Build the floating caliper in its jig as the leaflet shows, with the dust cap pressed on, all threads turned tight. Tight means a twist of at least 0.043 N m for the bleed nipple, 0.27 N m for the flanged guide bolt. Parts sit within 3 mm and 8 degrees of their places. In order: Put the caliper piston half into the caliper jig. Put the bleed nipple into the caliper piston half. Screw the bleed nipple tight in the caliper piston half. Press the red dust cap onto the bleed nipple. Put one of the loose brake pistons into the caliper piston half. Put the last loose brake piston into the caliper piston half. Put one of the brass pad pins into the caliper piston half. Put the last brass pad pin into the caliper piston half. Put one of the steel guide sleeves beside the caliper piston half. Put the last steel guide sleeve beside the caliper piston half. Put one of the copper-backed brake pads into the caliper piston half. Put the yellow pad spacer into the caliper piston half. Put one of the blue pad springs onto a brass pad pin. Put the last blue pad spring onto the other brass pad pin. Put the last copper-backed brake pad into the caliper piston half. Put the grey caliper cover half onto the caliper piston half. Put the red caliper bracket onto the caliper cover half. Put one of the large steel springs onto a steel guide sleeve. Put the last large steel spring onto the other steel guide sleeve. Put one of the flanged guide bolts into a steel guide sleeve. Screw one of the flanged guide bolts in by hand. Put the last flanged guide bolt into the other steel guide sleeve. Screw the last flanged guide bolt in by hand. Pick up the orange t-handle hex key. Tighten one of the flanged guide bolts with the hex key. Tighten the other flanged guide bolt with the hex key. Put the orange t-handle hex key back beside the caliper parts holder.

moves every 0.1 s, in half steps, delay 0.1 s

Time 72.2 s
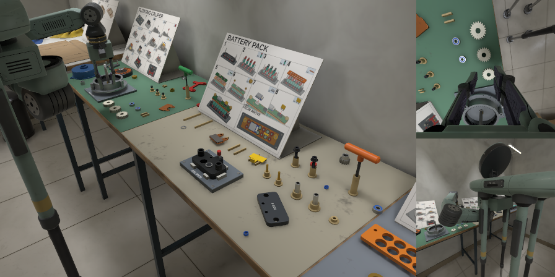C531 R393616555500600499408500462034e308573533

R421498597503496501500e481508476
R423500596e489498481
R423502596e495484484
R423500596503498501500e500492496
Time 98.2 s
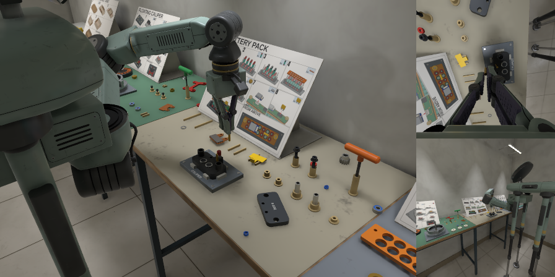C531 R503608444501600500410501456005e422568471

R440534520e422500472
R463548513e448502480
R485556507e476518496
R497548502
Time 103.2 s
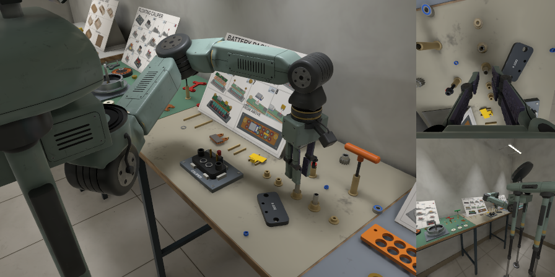C531 R547624412500600500410500456026e475569467

R499538503
R500532500
R500518500
hold
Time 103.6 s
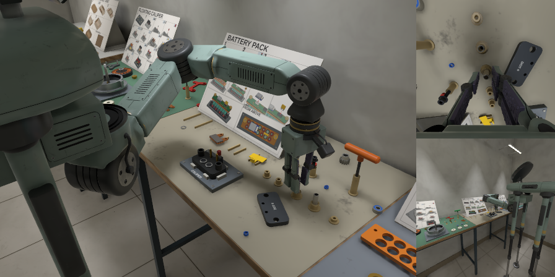C531 R546632412500600500410500456026e475572468

hold
R500500500500500500481
hold
hold
hold
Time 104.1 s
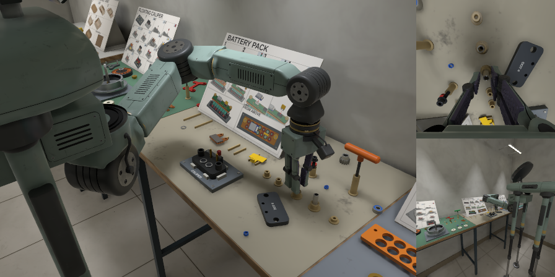C531 R546632412500600500410500456019e475572468

hold
hold
R500500500500500500496
hold
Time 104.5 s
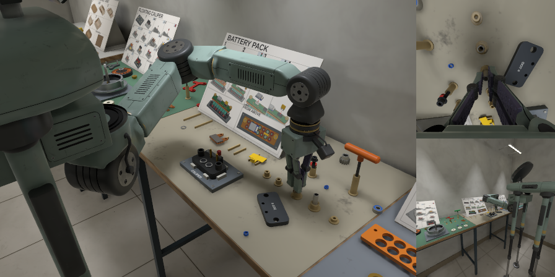C531 R546632412500600500410500456009e475572468

hold
hold
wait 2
R500480500
R498458501
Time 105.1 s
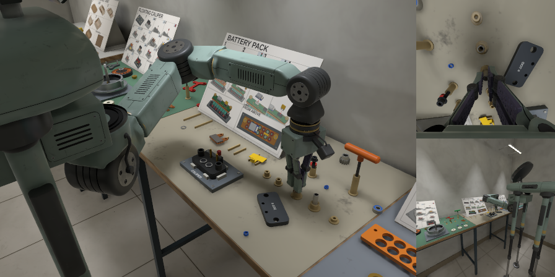C531 R546632412500600500410500456009e475572468

R490430503
R477414509
R450414521
R422432533
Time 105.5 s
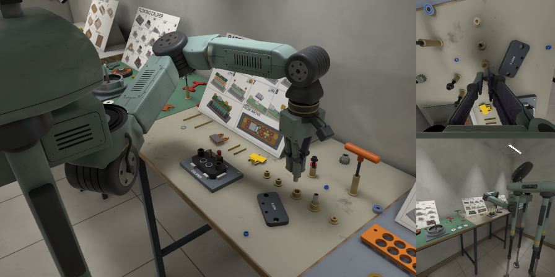C531 R544619413500600500410500456009e472566467

R403462540
R391484545
R391496547
R393500546
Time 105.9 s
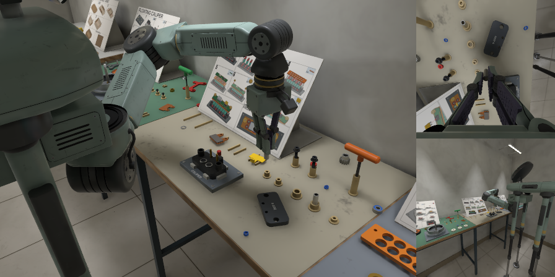C531 R525609421501600500410501456009e451565472

R403504540
R416510535e398514494
R438528526e415502486
R458544516e441512491
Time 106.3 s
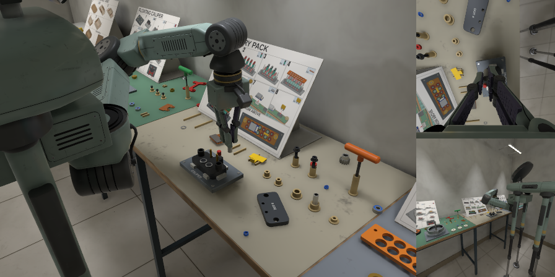C531 R504609430501600500410501456009e427570473

R477544509e467520499
R493532504
R500518500
hold
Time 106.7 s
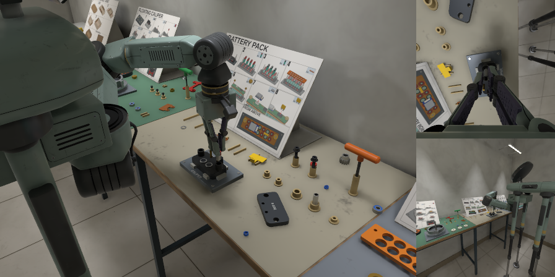C531 R499618433500600500410500456009e419573472

R500500500
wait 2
R500502500
R501506502
R501510502
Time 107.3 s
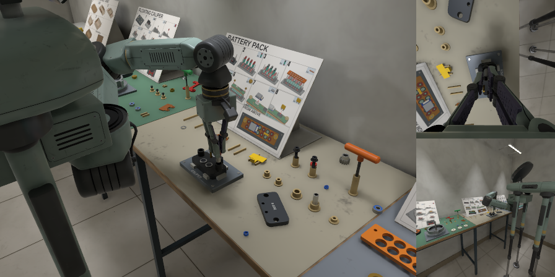C531 R499618432500600500410500456009e419573472

R500510500
R500510500
R500510500
R500510500
